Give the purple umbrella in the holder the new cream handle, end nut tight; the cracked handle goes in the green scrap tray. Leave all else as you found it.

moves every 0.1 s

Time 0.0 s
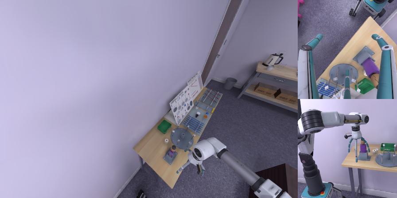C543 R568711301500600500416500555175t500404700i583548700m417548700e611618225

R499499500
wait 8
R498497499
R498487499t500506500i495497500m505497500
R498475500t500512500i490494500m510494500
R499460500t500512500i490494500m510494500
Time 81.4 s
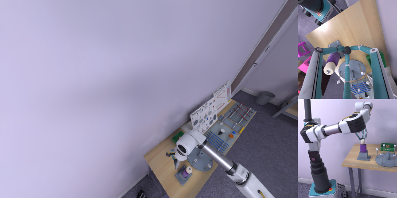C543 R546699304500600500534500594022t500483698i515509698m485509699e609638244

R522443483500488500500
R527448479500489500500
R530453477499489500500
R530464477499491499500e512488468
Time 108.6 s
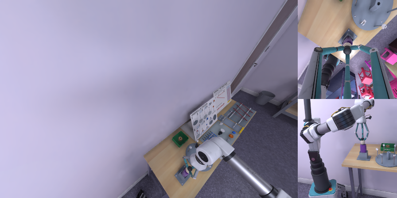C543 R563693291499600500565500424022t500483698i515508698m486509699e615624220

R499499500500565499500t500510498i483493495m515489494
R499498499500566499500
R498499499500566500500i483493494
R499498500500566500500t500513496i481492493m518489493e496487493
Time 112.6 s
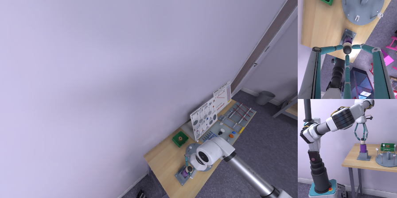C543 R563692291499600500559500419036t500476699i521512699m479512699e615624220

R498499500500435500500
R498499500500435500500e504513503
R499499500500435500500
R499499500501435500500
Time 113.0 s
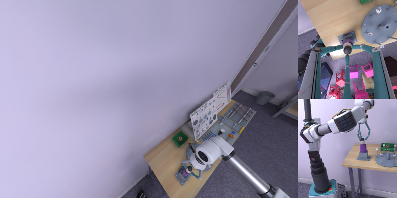C543 R564693292500600499599500488036t500476699i521512699m479512699e617628222

R499499499500435500500e504512500
R499499500500435500500
R499499500500435500500
R498499500500435500500e503512502
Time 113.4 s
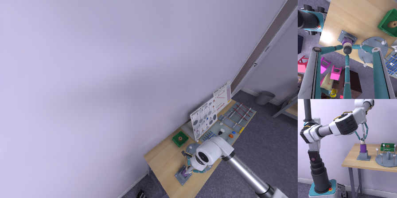C543 R564692292500600500577500564036t500476699i521512699m479512699e618632223

R498499499500435500500
R498498499500435500500
R498499500500439500500e502510502
R499499500500458500500
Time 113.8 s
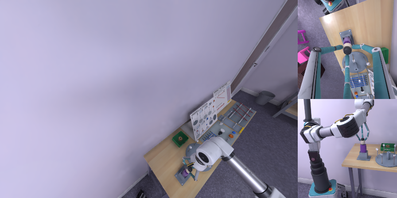C543 R563692291500600500508500600036t500476699i521512699m479512699e618636224

R498499500500479500500
hold
hold
hold
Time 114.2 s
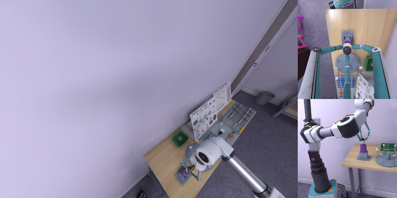C543 R563692291500600500490500599036t500476699i521512699m479512699e618636224

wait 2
R499499500500502499500t500504500i497498500m504498500
R499499500500503499500
R499499499500504500500t500504500m504498500
R498499499500504500500t500504500i497498500m504498500
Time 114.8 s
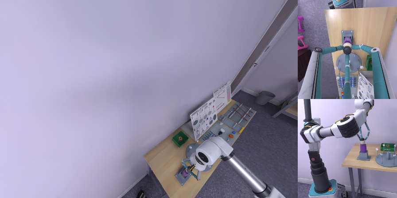C543 R564692291500600500492500600028t500480699i518511699m483510699e618636224

R498499499500507500500
R498499500500512500500i497498500m499500500
R498499500500526500500t500503499i496498499m505497498
R499499500500540500500t500511496i486493495m516490494e500495496
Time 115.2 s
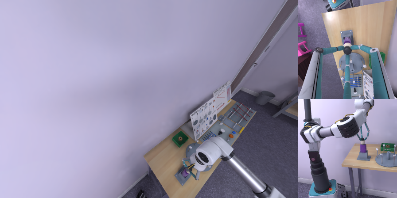C543 R563692291500600500508500600025t500482699i517509699m484510699e618635224

R499499500500552500500t500515495i481491493m521487492
R499499500500559500500m519487492
R499498500500562500500e499491495
R499498500500562500500t500515495i480491493m519487492
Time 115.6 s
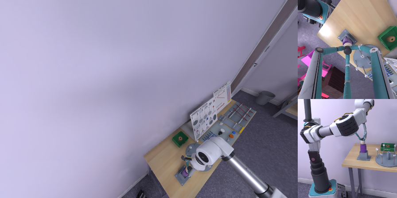C543 R563692291500600500570500571022t500484699i516508699m486509699e618632223

R498498499500562499500t500517494i477489491m522485491
R498499499500563499500t500515495i480491493m519487492e499490494
R499499499500563500500
R499498499500563500500t500517494i477489491m521485490
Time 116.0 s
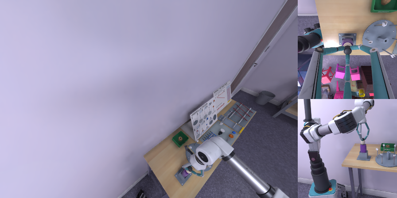C543 R563693291500600500600500501022t500484698i516508699m486509699e617628221

R499498499500562500500t500513496i481492493m517487493e498490494
R499498500500562500500
R499498500500562499500t500515495i480491492m519487492
R499499499500563500500t500514495i481492493m518487492e496489496
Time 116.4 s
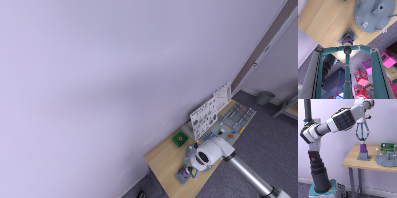C543 R563692291499600500572500431022t500484698i516509699m485509699e616624220

R499499499500563499500
R498498499500563500500
R498499499500562500500e497489494
R499499500500562500500
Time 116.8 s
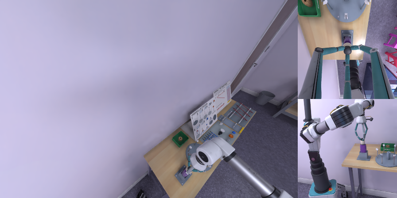C543 R564693292499600500512500401022t500484698i516509699m485509699e615620219

R499498500500562499500
R498498500500563499500e494487497
R498498500500563500500
R498499499500563500500
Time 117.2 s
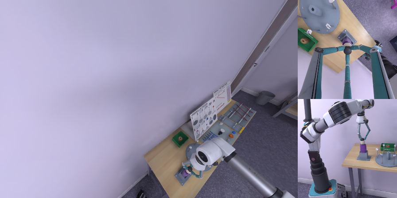C543 R564693291500600500431500428022t500484698i516509699m485509699e612615217

R499499499500562500500e494486494
R499498499500561500500
R499499500500557499500
R498499500500552500500
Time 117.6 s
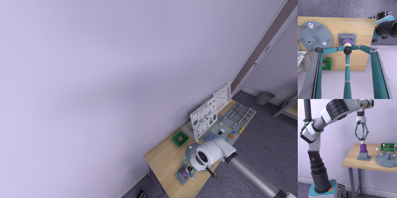C543 R564693291500600501400500495022t500484698i516509699m486510699e610610216

R499498500500544500500
R499498499500537500500t500515495i476493491m518482491e495491497
R499498499500530500500t500517494i473492490m520480490
R499499499500523500500t500519493i470491488m522478488
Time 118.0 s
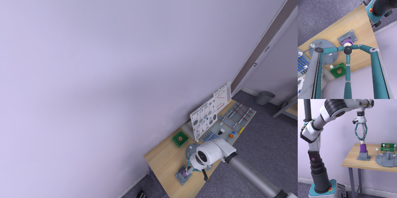C543 R564693292500600500410500543022t500484698i517507699m487511699e607606215

R499499499500514500500m522477488
Ri469492488m521477488
R498498499m521476488
hold
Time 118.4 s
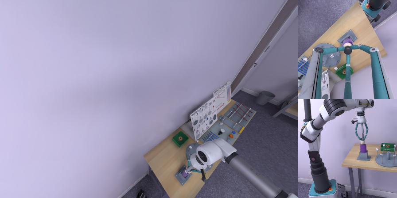C543 R564693292500600500415500553022t500484698i517507699m487511699e607605215

Ri469493488
hold
Rt500518494i471491489m522479489
Rt500509498i485497496m510489496
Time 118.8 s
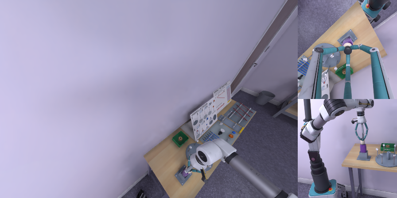C543 R564693292500600500415500553022t500484698i517508699m487511699e607605215

Rt500499500i500499500m500500501
Ri501500500m499500500
R499499500t500498500i501501500m499500500
Ri501502499m498500499
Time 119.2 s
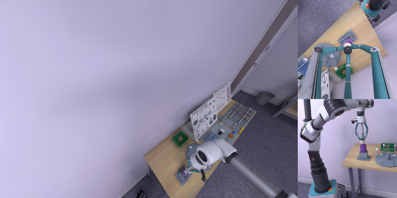C543 R564693292500600500415500553027t500482698i519508699m485513699e607605215

Rt500497500i502502500m497501500
Rt500497500i503502500m497501500
Rt500497500i502501500m496501500
Rt500497500i501502500m496500500
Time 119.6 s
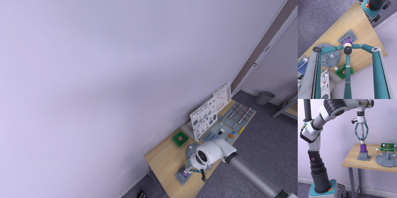C543 R564693292500600500415500553034t500478698i522510699m481514699e607605215

Rt500497501
Ri500502501m498499500
Rt500498501
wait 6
R498492500t500497500i503502500m497502500
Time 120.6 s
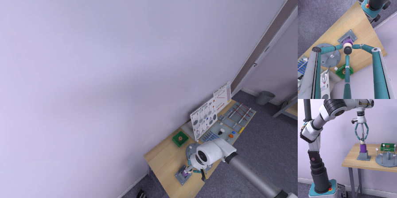C543 R564693292500600500415500553038t500475700i522513700m478513699e607605215

R498483500t500491500i508504500m492504500
R498473500t500486500i512507500m488507500
R499466499t500484500i514508500m486508500
R499459500t500484500i514509500m485508500
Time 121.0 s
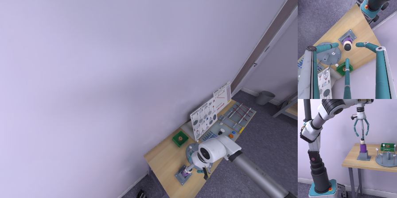C543 R564683292500600500415500553072t500457700i536521700m464521699e606603214

R498455500t500489500i510506500m489506500e491486493
R498457500
R498463499
R499473500
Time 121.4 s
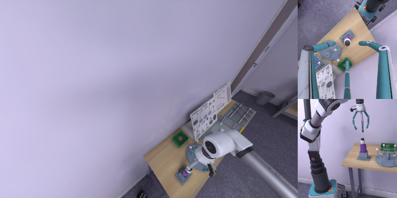C543 R564669292500600500415500553089t500449700i544525700m455525699e603598211

R499482500
R498489500
hold
hold
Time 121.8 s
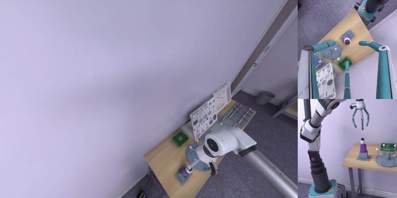C543 R564666292500600500415500553089t500449700i544525700m455525699e602597211

Ri501500500
hold
hold
hold
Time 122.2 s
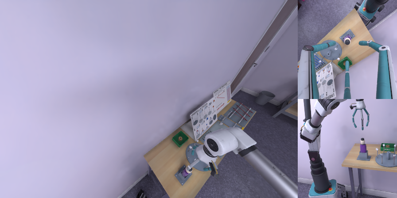C543 R564666292500600500415500553090t500449700i544525700m455525699e602597211

hold
hold
hold
hold
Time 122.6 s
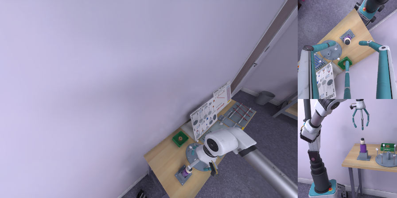C543 R564666292500600500415500553090t500449700i544525700m455525699e602597211

done
